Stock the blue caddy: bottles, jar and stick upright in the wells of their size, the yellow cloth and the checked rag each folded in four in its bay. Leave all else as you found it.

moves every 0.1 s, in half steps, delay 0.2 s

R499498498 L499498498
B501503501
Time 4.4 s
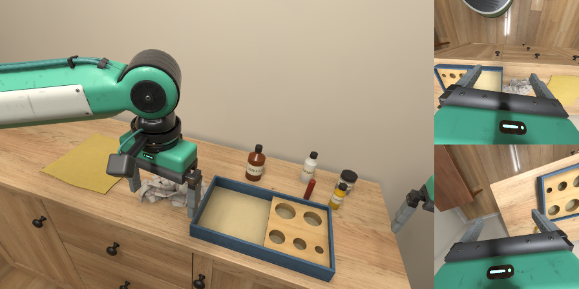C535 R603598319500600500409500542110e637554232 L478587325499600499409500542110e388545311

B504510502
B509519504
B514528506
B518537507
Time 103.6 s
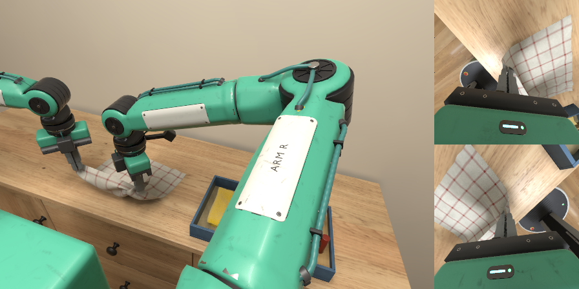C535 R453622365501600502554502416003e537538335 L406621380501600503588497548002e314551368

hold
hold
R510492516500504500500 L513490524500504500500
R522488536500510500500 L526484551500508500500e528490519
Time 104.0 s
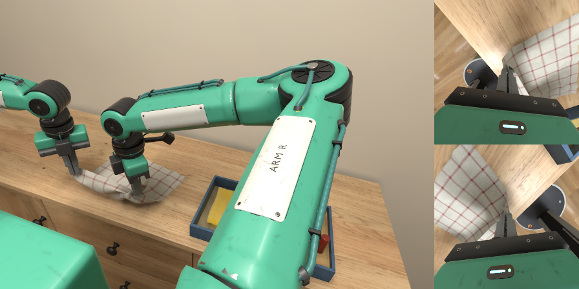C535 R452622363500600500554500416003e537538336 L405622378500600500588500548002e315552368

R532486556500514500500 L541484576500512500500e545486529
R537488567500516500500 L547488591502516499500e559488534
R538502571500516500500 L548502595502516499500
R535518567502514499500 L544516588502514499500
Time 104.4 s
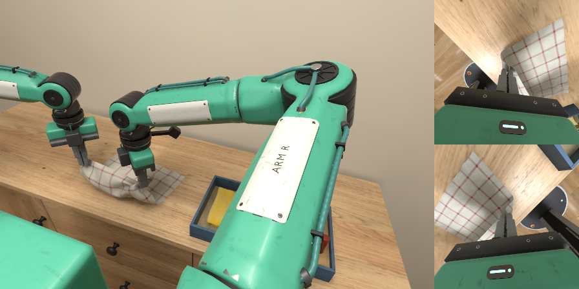C535 R456620370500600499548499412003e538538335 L410620388500600499590500543002e320550371

R530530558502510499500 L539530575502510499500
R525538547502506499500e493528512 L531538560502508499500
R523542539e491530513 L525542545
R520544536e493534512 L520544536
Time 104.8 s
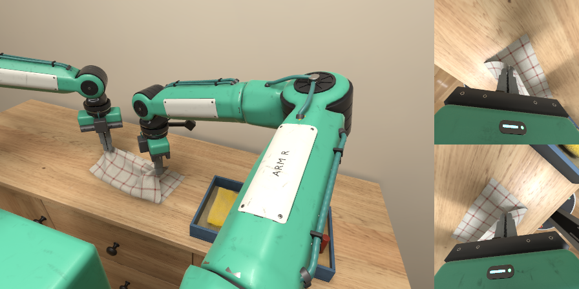C535 R463624385500600499539499408003e539543336 L419623407500600499594500534002e332552378

R519544532e493538512 L517546533
R515542527e492532510 L514542529
R511532520 L511532520
R507520512 L507520512
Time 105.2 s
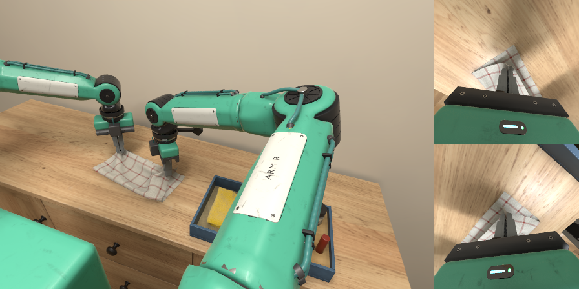C535 R467633393500600499538499408003e537550339 L423633416500600499595500532002e339556382

R503508505 L505508505
hold
hold
hold
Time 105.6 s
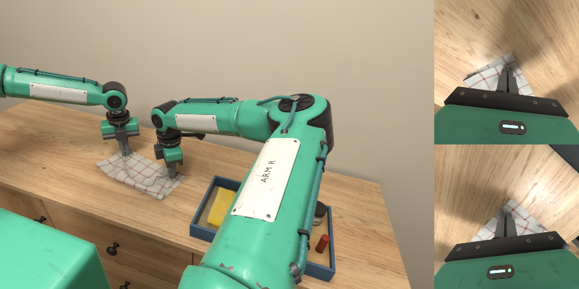C535 R468639397500600500538500408003e536553340 L425638420500600500595500532002e342559384

hold
R501498498500500500540 L499498498500500500540
R501498498500500500540 L501498498500500500540
R501498498500500500537 L501498498500500500540
L501498498501500502520
